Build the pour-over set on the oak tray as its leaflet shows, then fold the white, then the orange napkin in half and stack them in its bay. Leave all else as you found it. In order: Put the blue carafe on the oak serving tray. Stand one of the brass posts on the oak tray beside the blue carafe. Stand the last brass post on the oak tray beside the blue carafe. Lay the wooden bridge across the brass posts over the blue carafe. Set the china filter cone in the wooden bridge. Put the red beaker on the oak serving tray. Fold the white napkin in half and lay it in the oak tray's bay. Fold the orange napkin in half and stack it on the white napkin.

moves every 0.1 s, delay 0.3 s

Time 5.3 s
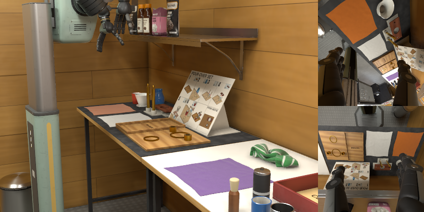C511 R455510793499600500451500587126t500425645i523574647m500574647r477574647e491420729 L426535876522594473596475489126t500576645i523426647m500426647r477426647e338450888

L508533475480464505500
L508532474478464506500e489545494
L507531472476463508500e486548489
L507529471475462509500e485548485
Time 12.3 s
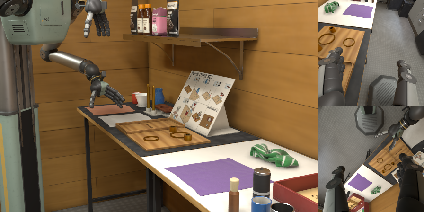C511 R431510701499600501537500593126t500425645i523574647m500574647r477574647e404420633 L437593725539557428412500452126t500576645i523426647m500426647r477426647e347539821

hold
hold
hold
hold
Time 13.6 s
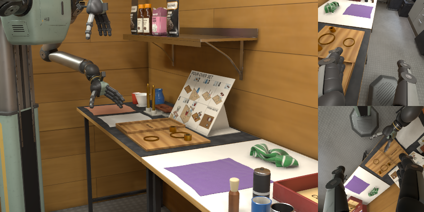C511 R432511706500600509538492592126t500425645i523574647m500574647r477574647e407426630 L437592725539557428412500452126t500576645i523426647m500426647r477426647e347539821

R507499519513505500500e510531487
R509498518514506500500e510536487
R512497518515508500500e508538486
R513496516516510501500e506542487
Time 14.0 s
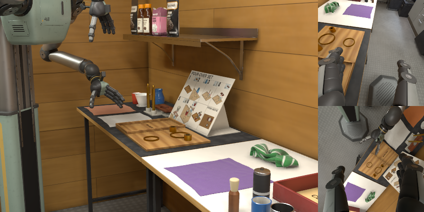C511 R435511714501597524543478587126t500425645i523574647m500574647r477574647e411436626 L437592725539557428412500452126t500576645i523426647m500426647r477426647e347539821

R515496514516511502500e505545488
R518496511516513502500e502546486
R520496508516514503500e500548488
R522497504517516504500e496551488
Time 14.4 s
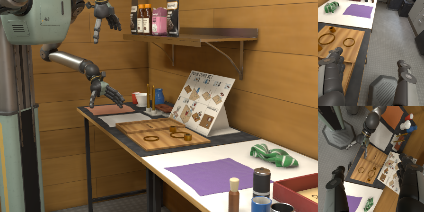C511 R441510722504589544553460575126t500425645i523574647m500574647r477574647e415453620 L437592725539557428412500452126t500576645i523426647m500426647r477426647e347539821

R524498498516517504500e492551489
R525501493516518504500e489549490
R527505488515520506500e486549492
R528509483514521507500e482549492
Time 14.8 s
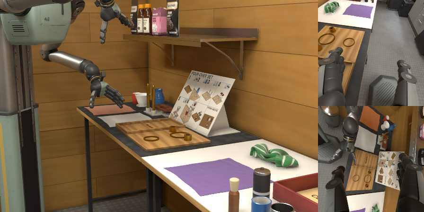C511 R450509726511577563569448550126t500425645i523574647m500574647r477574647e415473615 L437592725539557428412500452126t500576645i523426647m500426647r477426647e347539821

R527512478513521507500e479548494
R526517474512522508500e476547495
R524521470511522509500e475543497
R521526466510523509500e472541498
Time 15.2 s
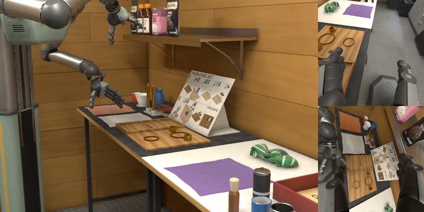C511 R463511721525563573584448516126t500425645i523574647m500574647r477574647e409494611 L437592725539557428412500452126t500576645i523426647m500426647r477426647e347539821

R518530462509523509500e469538498
R514532461507521510500e470534500
R510536460506521510500e470531501
R506537461505520510500e469527501
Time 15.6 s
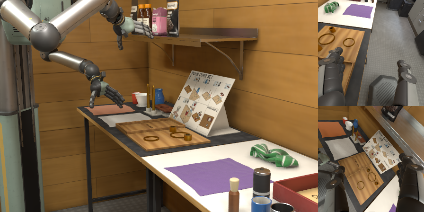C511 R474521708542556572589460479126t500425645i523574647m500574647r477574647e398513610 L437592725539557428412500452126t500576645i523426647m500426647r477426647e347539821

R502538460504519510500e469524502
R499538461503518510500e470521502
R495538463502517509500e471519502
R492535466502516509500e473516502
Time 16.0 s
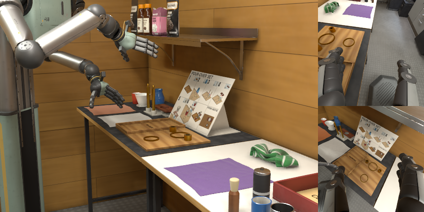C511 R479536690554557562583477448126t500425645i523574647m500574647r477574647e385527610 L437592725539557428412500452126t500576645i523426647m500426647r477426647e347539821

R490533468501515508500e475513502
R490530471500513507500e478510502
R489526475500511507500e481508502
R489522479500509506500e484506502
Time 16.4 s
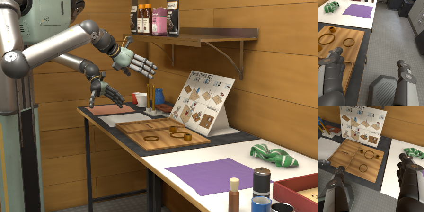C511 R478553673560563550569491428126t500425645i523574647m500574647r477574647e372535611 L437592725539557428412500452126t500576645i523426647m500426647r477426647e347539821

R490518483500507505500e487505502
R492514487500506504500
R494510491500504502500
R497505495499503501500
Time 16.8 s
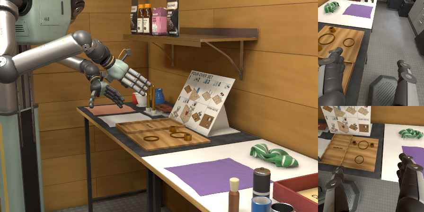C511 R473565661561569540557498418126t500425645i523574647m500574647r477574647e363539611 L437592725539557428412500452126t500576645i523426647m500426647r477426647e347539821

R498501499
R499499501500500500500
hold
hold
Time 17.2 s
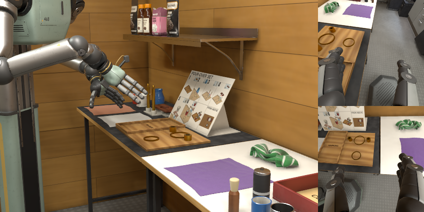C511 R471570657560571536551500414126t500425645i523574647m500574647r477574647e359540612 L437592725539557428412500452126t500576645i523426647m500426647r477426647e347539821

hold
hold
R499498501
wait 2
R499499501
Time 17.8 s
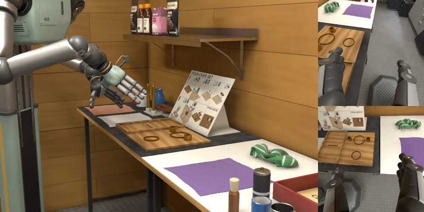C511 R471570657560571536551500414126t500425645i523574647m500574647r477574647e359540612 L437592725539557428412500452126t500576645i523426647m500426647r477426647e347539821

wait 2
Li500496498r500496498
Li500487494r500487494
Li500480490r500480490
Li500477485r500477485
Li500483487r500483487
hold
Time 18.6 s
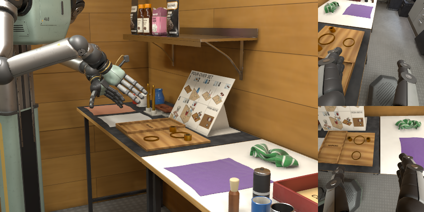C511 R471570657560571536551500414126t500425645i523574647m500574647r477574647e359540612 L437592725539557428412500452126t500576645i523422645m500426647r477422645e347539821

hold
hold
L504507507500498500500t500498500m500502500
L510514516501495499500t500495500m500505500
L514518528502492499500t500492500m500508500
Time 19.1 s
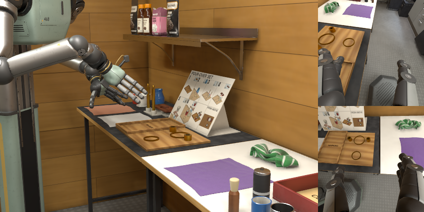C511 R471570657560571536551500414126t500425645i523574647m500574647r477574647e359540612 L437592725539557428412500452126t500576645i523402634m500426647r477402634e347539821

L515518540503490498500t500490500m500510500
L513514548504490497500t500489500m500510500
L511509552505491497500t500491500m500511500
L510507554506491497500t500493500m500511500
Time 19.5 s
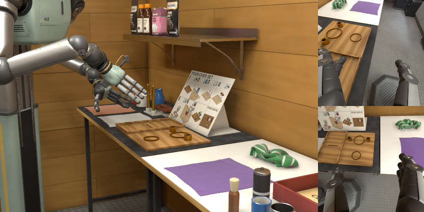C511 R471570657560571536551500414126t500425645i523574647m500574647r477574647e359540612 L442599733546558433417502445119t500570645i523402633m500433647r477402633e346538821

L510507554506490496500t500494500m500504500
L509507553506491496500t500494500m500504500
L510507553506491497500t500493499m500504500
L510506553506491497500t500499500i500496496m500511500r500496496
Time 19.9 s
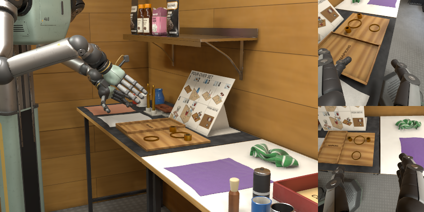C511 R471570657560571536551500414126t500425645i523574647m500574647r477574647e359540612 L448603756557560445426510434096t500560646i523402633m500446647r477402633e342532825

L510506553506490497500t500503499i500495496m500500499r500495496
L510506552506490497500t500501500m500499500
L510507554506490497500t500497500m500497500
L510506554506491497500t500491500i500499499m500514500r500499499
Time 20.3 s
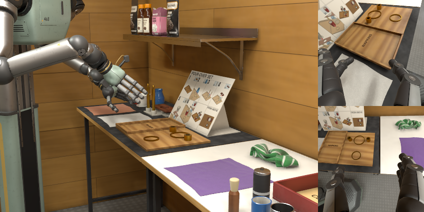C511 R471570657560571536551500414126t500425645i523574647m500574647r477574647e359540612 L453606780567562458436520426085t500554645i523402633m500452647r477402633e338527827

L510505553505490497500t500497500i500498498m500501500r500498498
L511504554504489497500t500498500m500498500
L511503553503488497500i500497497r500497497e504503501
L511502553502487497500e506504502
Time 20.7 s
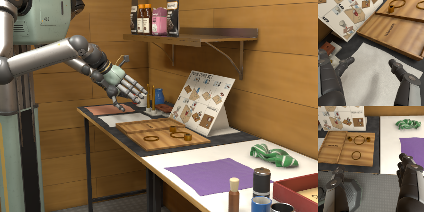C511 R471570657560571536551500414126t500425645i523574647m500574647r477574647e360540612 L458609803574561474448529420079t500552645i523400631m500455647r477400631e338526827

L511501553500487498500
L511499553499486498500i500496497r500496497
L511498552498485498500
L511497552497484498500i500498498r500498498
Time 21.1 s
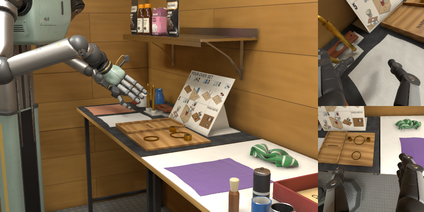C511 R471570657560571536551500414126t500425645i523574647m500574647r477574647e360540612 L463611827580559490464533413084t500552645i523400631m500450647r477400631e340528828

L512495553495483498500
L513494553494482499500
L513493552494482499500e518508506
L513493552494482498500e520507507
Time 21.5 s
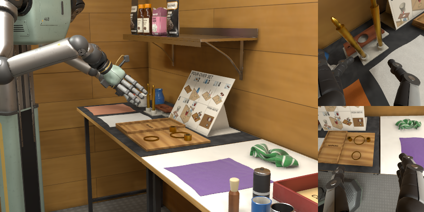C511 R471570657560571536551500414126t500425645i523574647m500574647r477574647e360540612 L469610851582557506486530406084t500551645i523397629m500450647r477397629e344531828

L512493552494483498500
R498499500 L512493552493482499500
L512493551493482499500
L513492552493482499500
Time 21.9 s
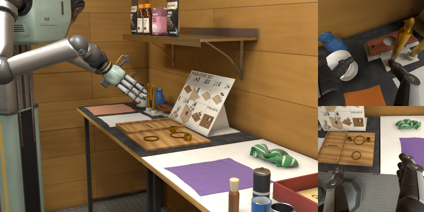C511 R471570657560571536551500414126t500425645i523574647m500574647r477574647e360540612 L475607874580556521512520403084t500551645i523397629m500450647r477397629e352535830

L513492552493482498500e533503512
L512493549494483499500e533501512
L511493546495484499500e534500511
L509495535496488499500
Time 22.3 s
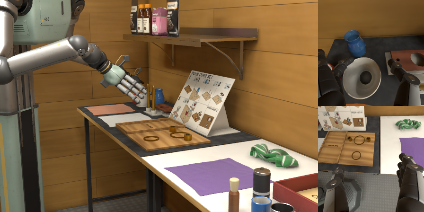C511 R471570657560571536551500414126t500425645i523574647m500574647r477574647e359540612 L481604897573558535538509408084t500551645i523397629m500450647r477397629e364538833

L506496524497491499500
L501497511
L499497503
hold
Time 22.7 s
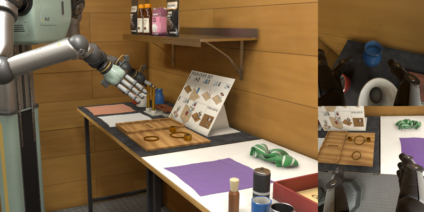C511 R471570657560571536551500414126t500425645i523574647m500574647r477574647e359540611 L486603916566560545556501417084t500551645i523397629m500450647r477397629e378538838

L499498499500500500500
hold
L500499498t500499500m500501500
L504501494t500495500m500504500
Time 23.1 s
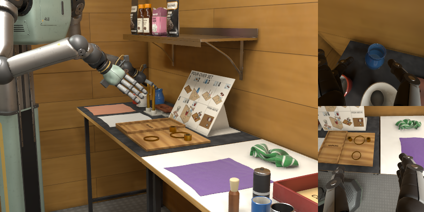C511 R470570657560571536551500414126t500425645i523574647m500574647r477574647e359540611 L486602918565560547558500419084t500551645i523397629m500450647r477397629e380538839

L508504491
L511508496m500505500
L513511503
L515512508
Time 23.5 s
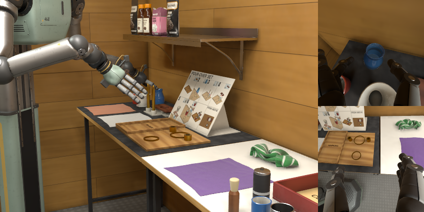C511 R471570657560571536551500414126t500425645i523574647m500574647r477574647e359540611 L488603916565560546558500419080t500550645i523397629m500452647r477397629e381538838

L514513509t500499500
L512511508t500502500
L509508506t500497500i500502501m500509500r500502501
L504503503t500501500i500499500m500501500r500499500
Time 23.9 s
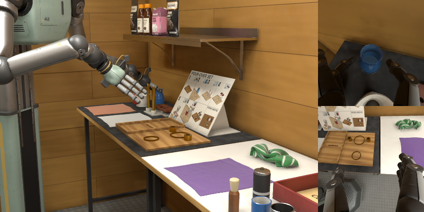C511 R471570657560571536551500414126t500425645i523574647m500574647r477574647e359540611 L494608918565560546558500419074t500547645i523397629m500455647r477397629e389539838

L500499501t500499500i500499500m500502500r500499500
Lt500499500m500496500
hold
Lm500498500
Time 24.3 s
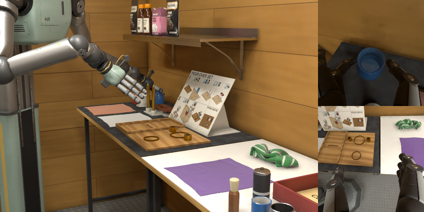C511 R471570657560571536551500414126t500425645i523574647m500574647r477574647e359540611 L497611921565560547558500419070t500547645i523398629m500459647r477398629e398538839

Li500499499r500499499
L500499499
hold
hold
hold
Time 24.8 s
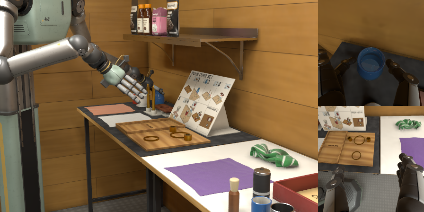C511 R471570657560571536551500414126t500425645i523574647m500574647r477574647e359540611 L497611920565560547558500419072t500546645i523399630m500457647r477399630e398538839

Lt500497500i500499499m500503500r500499499
Lt500496500m500505500
hold
Lt500496500m500505500
Lt500496500m500505500
Lt500496500m500505500
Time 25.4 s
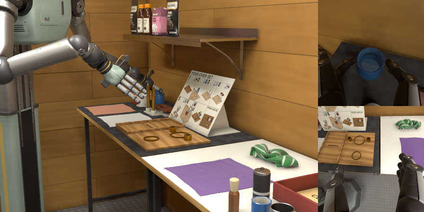C511 R471570657560571536551500414126t500425645i523574647m500574647r477574647e359540611 L498611920565560547558500419066t500543645i523399631m500460647r477399631e399538839

Lt500496500m500505500
Lt500495500m500500499
Lt500495500
Lt500495500m500499500
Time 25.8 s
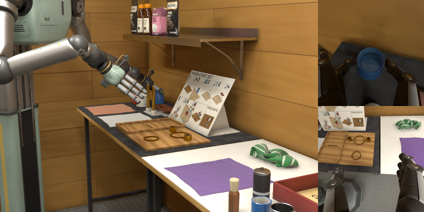C511 R471570657560571536551500414126t500425645i523574647m500574647r477574647e359540611 L498611920565560547558500419059t500540645i523399631m500464647r477399631e399538839

Lt500495499
Lt500498499
Lt500492498i500499499m500513498r500499499
Lt500484496i500502502m500526494r500502502
Lt500478494i500506504m500534489r500505504
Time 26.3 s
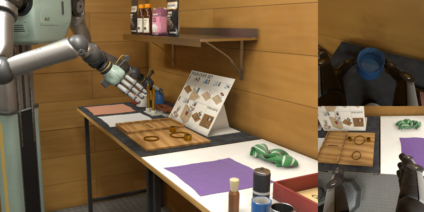C511 R471570657560571536551500414126t500425645i523574647m500574647r477574647e359540611 L498611920565560547558500419055t500535645i523399631m500463647r477399631e399538839

Li500507506m500532490r500507506
L499493499t500477493i500507505m500533489r500508506
L499482499i500504503r500507505
L498471500i500503502r500506504e483496507
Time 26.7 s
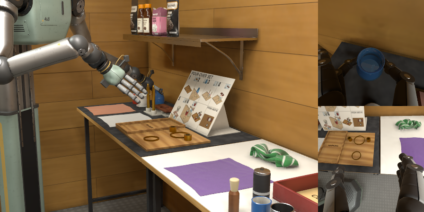C511 R471570657560571536551500414126t500425645i523574647m500574647r477574647e359540611 L498611920565560547558500419050t500533645i523402633m500466646r477401633e399538839

L497465500i500504503r500505503e481494508
L493465497i500502502r500504503e479495506
L488466494i500502501r500504502
L478471489
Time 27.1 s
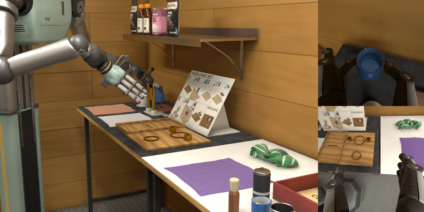C511 R471570657560571536551500414126t500425645i523574647m500574647r477574647e359540611 L497605920565560547558500419049t500532644i523409639m500466646r477410639e394537840

L466472484t500478494i500499499r500501500
L457474481r500502501
L454474479r500504502e449497487
L454475476500501500500e450494485
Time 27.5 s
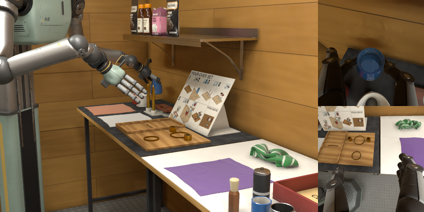C511 R471570657560571536551500414126t500425645i523574647m500574647r477574647e359540611 L493592918565560546558500419049t500532644i523415642m500466646r477415642e382536841

L456477472500502500500e452493482
L465482465500506500500r500503501e458495479
L477489455500512500500e470504473
L489495448500517500500e478505475
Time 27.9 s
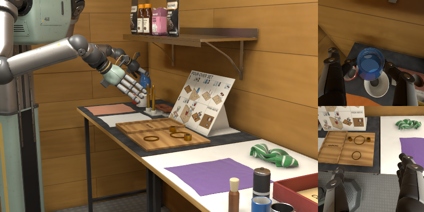C511 R470570657560571536551500414126t500425645i523574647m500574647r477574647e359540611 L474581908565561546558500419049t500532644i523416643m500466646r477418644e360535835

L499500445500519499500r500502501e483500484
L504503445499520500500
L504504445499520500500
L505503445499520500500
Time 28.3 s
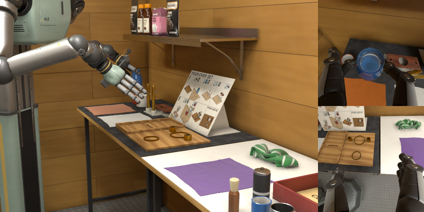C511 R471570657560571536551500414126t500425645i523574647m500574647r477574647e359540612 L463576890571561536545501411049t500532644i523416643m500466646r477421645e346535825

L505504444499520500500
L505502446500520499500
L504502446500520499500
L504503445499520500500
